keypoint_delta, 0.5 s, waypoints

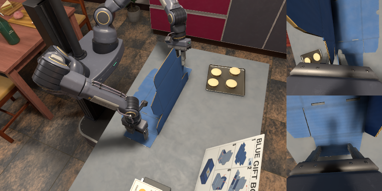R -116 894 455, 0 100 -1, 88 0 -48, 89. L 119 751 771, 7 93 -37, -72 30 62, 25. Base. Camera 1759, -8 79 60, 100 10 0

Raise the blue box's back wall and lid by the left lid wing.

R499515502498499505504499497 L587499512432481491437507505 B500500500
